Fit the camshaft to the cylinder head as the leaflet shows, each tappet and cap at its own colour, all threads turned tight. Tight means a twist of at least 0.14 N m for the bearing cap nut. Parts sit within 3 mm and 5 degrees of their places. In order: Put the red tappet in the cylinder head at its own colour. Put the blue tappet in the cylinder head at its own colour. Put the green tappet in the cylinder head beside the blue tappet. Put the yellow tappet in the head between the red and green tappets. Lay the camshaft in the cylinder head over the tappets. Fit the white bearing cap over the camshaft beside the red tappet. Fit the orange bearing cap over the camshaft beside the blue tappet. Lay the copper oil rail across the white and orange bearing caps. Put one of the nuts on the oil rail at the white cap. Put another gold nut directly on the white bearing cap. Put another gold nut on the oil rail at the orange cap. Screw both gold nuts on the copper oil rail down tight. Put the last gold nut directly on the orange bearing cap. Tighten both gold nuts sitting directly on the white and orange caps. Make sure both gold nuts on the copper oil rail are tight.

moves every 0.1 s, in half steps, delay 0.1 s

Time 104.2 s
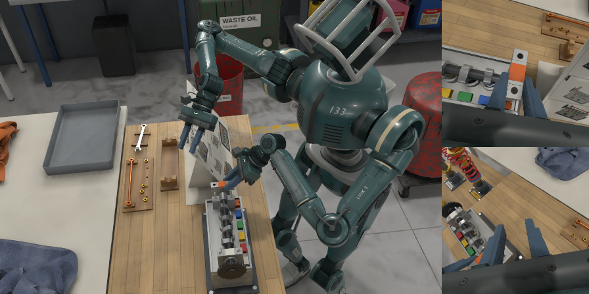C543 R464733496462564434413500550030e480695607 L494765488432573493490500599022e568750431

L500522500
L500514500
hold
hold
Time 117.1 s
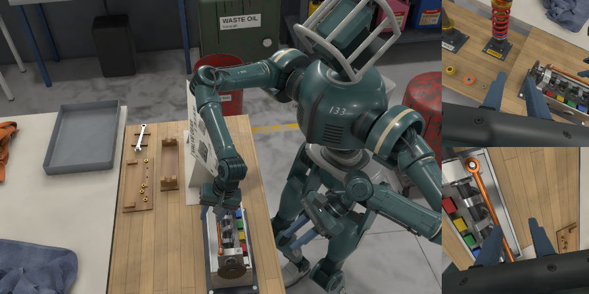C543 R477762457468595500405468498040e480689527 L535733411428564474466500594030e641725405

R420500570500510489500
R420502570500510492500
R420500567500510492500
R422500566500510492500
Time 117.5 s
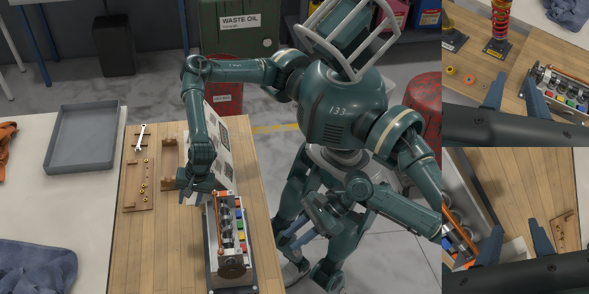C543 R462762470475597502403475504040e473690540 L535733411428564474466500594030e641725405

R422502569500512492500
R422508569499512490500e484510559
R422516569499510490500
R425532563499510490500
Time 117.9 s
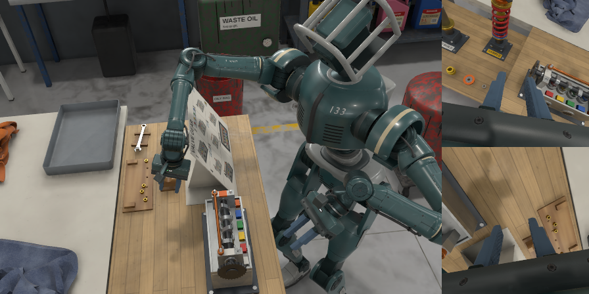C543 R446763486482598503402482513040e469692554 L535733411428564474466500594030e642725405

R433548558499512490500
R439562552499512490500
R445572547497510491500
R449580543497510491500
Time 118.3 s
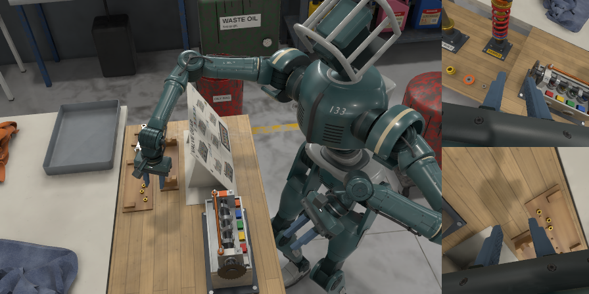C543 R432775498490599503403490521040e467699562 L535733411428564474466500594030e642725405

R451582541497510491500
R454582538497510491500
R455578537496510493500
R464566532497508494500
